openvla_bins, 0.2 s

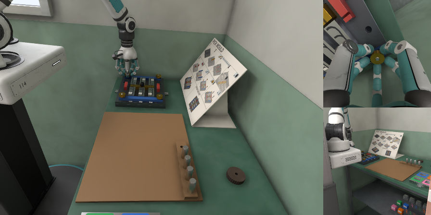R -186 -188 1043, -8 83 56, -13 -56 82, 32, tips 0 -24 146, 22 -8 146, 14 20 145, -13 19 145, -23 -7 146. Base. Camera 502, 8 -82 -56

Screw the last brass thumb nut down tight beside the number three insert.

128 128 129 130 107 114 54 128 128 128 129 128 129 128 128 128 128 128 129 127 128 128 128 128 128
